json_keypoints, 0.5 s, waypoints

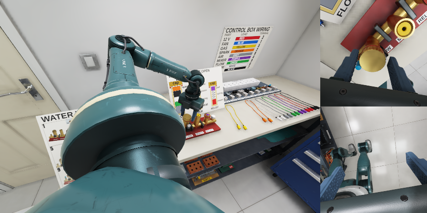R 308 -280 368, 0 0 -100, 0 -100 0, 110. L 337 446 125, -1 -1 -100, 48 -88 1, 52. Base. Head 71 38. Camera 58 81 534, 26 74 -62, 95 -33 0
{"right": {"points": [308.4, -279.9, 487.6, 308.5, -214.8, 367.6, 308.4, -344.8, 367.5]}, "left": {"points": [338.1, 447.4, 245.3, 354.7, 414.5, 125.6, 320.0, 477.9, 125.1]}, "base": [0.0, 0.0, 0.000], "head": [1.238, 0.667]}

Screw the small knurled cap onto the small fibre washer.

{"right": {"points": [308.5, -279.8, 487.9, 308.5, -214.6, 368.0, 308.5, -344.6, 367.9]}, "left": {"points": [326.0, 461.3, 268.8, 342.6, 428.3, 149.0, 308.0, 491.7, 148.5]}, "base": [-0.1, 0.0, 0.000]}
